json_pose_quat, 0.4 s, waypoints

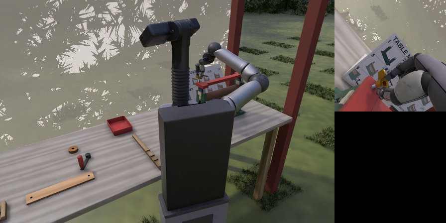R 489 -266 311, 0 0 -100, 97 26 0, 5, tips 13 27 104, 13 52 105, 6 37 53, -8 36 46. Base. Camera -705 249 771, 85 -22 -47, -27 -96 -3
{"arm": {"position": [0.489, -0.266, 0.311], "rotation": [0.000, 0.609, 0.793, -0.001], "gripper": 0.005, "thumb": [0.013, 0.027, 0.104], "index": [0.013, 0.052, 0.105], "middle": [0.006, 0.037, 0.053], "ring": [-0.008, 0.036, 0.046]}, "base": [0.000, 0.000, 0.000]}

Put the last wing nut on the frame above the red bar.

{"arm": {"position": [0.490, -0.267, 0.306], "rotation": [0.003, 0.609, 0.793, 0.010], "gripper": 0.000, "thumb": [0.014, 0.037, 0.101], "index": [0.015, 0.041, 0.102]}}
